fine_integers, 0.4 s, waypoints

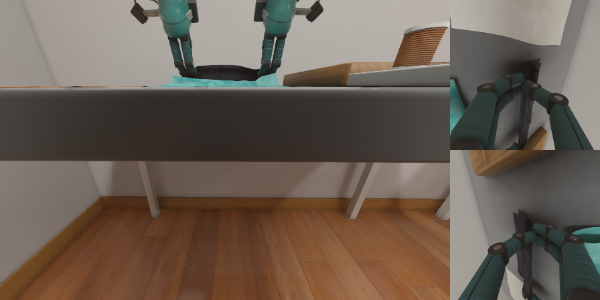R 632 -105 51, 66 0 -75, -75 0 -66, 0, tips 0 10 140, 12 20 145, -12 21 145. L 627 95 48, 67 -1 -75, 75 0 67, 0, tips 0 2 145, 12 -9 147, -12 -8 147. Base. Head 0 23. Camera 176 0 1, 92 0 -39, 0 -100 0
63198,-10477,5086,-18016,18087,-6808,0,0,954,13982,1152,2018,14492,-1151,2068,14524,62699,9513,4807,17932,17925,6759,0,0,241,14514,1151,-907,14670,-1152,-833,14682,0,0,0,16,4003

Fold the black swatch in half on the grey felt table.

62996,-10478,4884,-18034,18101,-6806,0,0,1685,13405,1151,1208,14233,-1152,1046,14190,62497,9613,4605,17940,17944,6741,38,0,-1802,13299,1151,867,13844,-1152,928,13829,13,-4,0,11,4000
